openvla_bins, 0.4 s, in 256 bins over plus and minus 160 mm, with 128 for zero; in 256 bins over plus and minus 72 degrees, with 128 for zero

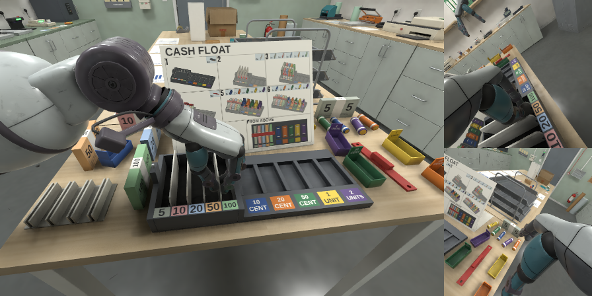R 555 -163 384, -16 80 57, -32 -59 74, 119, tips 21 -14 152, 30 130 154, 6 130 155. L -5 71 391, 5 76 64, -99 12 -6, 0, tips 22 -48 153, 30 -66 154, 6 -67 154. Base. Head -7 39. Camera 368, 0 -78 -62

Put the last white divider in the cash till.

127 140 163 128 115 122 255 128 128 128 128 128 128 128 128 128 128 128 128 128 128 128 0 128 128 128 128 128 128 128 128 128 128 128 128 128 128
